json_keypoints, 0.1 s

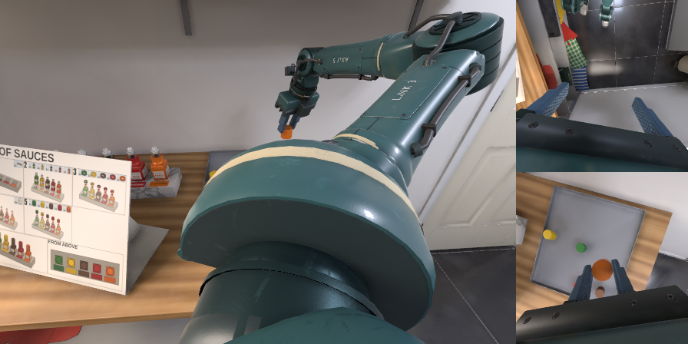R 127 -751 1082, 27 -24 -93, -67 -74 0, 33. L 457 188 1255, 0 0 -100, 0 100 0, 110. Base. Head -76 36. Camera 48 -85 1398, 20 -78 -59, -97 -25 0
{"right": {"points": [94.6, -722.6, 1194.1, 144.7, -731.7, 1082.2, 108.9, -771.2, 1082.1]}, "left": {"points": [456.2, 188.4, 1375.4, 456.6, 253.1, 1255.2, 456.5, 123.1, 1255.5]}, "base": [0.0, 0.0, 0.000], "head": [-1.323, 0.633]}

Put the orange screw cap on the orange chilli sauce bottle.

{"right": {"points": [97.3, -722.1, 1194.4, 143.7, -735.0, 1082.4, 114.5, -767.2, 1082.4]}, "left": {"points": [459.1, 189.1, 1374.0, 459.1, 253.7, 1253.8, 458.9, 123.7, 1254.2]}, "base": [28.5, 9.1, 0.000]}
